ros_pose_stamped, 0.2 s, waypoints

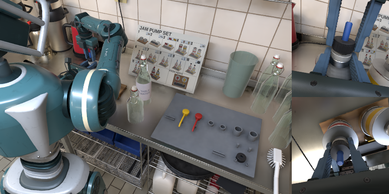R 582 -27 181, 0 0 -100, -47 -88 0, 36. L 582 -27 148, 90 -44 -1, -44 -90 0, 37. Base. Camera -400 -401 819, 73 6 -68, 7 -100 0
right_pose: {position: {x: 0.5821, y: -0.0269, z: 0.1809}, orientation: {x: -0.970, y: 0.244, z: 0.000, w: 0.000}}
right_gripper: {position: 0.0361}
left_pose: {position: {x: 0.5824, y: -0.0274, z: 0.1476}, orientation: {x: 0.692, y: -0.162, z: 0.685, w: 0.160}}
left_gripper: {position: 0.0373}
base: {forward: 0.0000, left: 0.0000, turn_left: 0.000}

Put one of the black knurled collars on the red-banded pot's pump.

right_pose: {position: {x: 0.5839, y: -0.0248, z: 0.1809}, orientation: {x: -0.880, y: 0.475, z: 0.000, w: 0.000}}
right_gripper: {position: 0.0000}
left_pose: {position: {x: 0.5820, y: -0.0272, z: 0.1475}, orientation: {x: 0.692, y: -0.164, z: 0.684, w: 0.160}}
left_gripper: {position: 0.0003}
base: {forward: -0.0001, left: 0.0002, turn_left: 0.000}
